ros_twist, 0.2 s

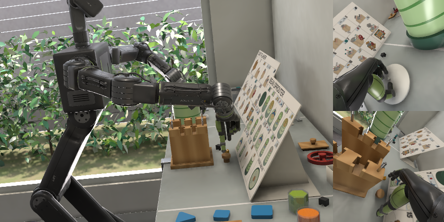R 546 -341 68, 0 1 -100, 17 99 1, 96, tips 15 -11 123, 23 104 124, 6 100 125, -10 40 66, -21 39 60. L 451 216 15, 6 -5 -100, -86 50 -8, 14, tips 17 -26 106, 17 -67 107, 6 -43 74, -10 -40 66, -22 -39 60. Base. Camera 488 -1761 583, -9 96 -26, 99 6 -13

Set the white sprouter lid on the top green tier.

right_twist: {linear: {x: 0.000, y: 0.000, z: 0.000}, angular: {x: 0.00, y: 0.00, z: 0.00}}
right_gripper: {position: 0.096}
right_thumb: {thumb_x: 0.000, thumb_y: 0.000, thumb_z: 0.000}
right_index: {index_x: 0.000, index_y: 0.000, index_z: 0.000}
right_middle: {middle_x: 0.000, middle_y: 0.012, middle_z: 0.003}
right_ring: {ring_x: 0.000, ring_y: 0.000, ring_z: 0.000}
right_little: {little_x: 0.000, little_y: 0.000, little_z: 0.000}
left_twist: {linear: {x: 0.000, y: 0.000, z: 0.000}, angular: {x: 0.00, y: 0.00, z: 0.00}}
left_gripper: {position: 0.015}
left_thumb: {thumb_x: 0.000, thumb_y: 0.000, thumb_z: 0.000}
left_index: {index_x: 0.000, index_y: 0.000, index_z: 0.000}
left_middle: {middle_x: 0.000, middle_y: 0.000, middle_z: 0.000}
left_ring: {ring_x: 0.000, ring_y: 0.000, ring_z: 0.000}
left_little: {little_x: 0.000, little_y: 0.000, little_z: 0.000}
cmd_vel: {linear: {x: 0.000, y: 0.000}, angular: {z: 0.00}}
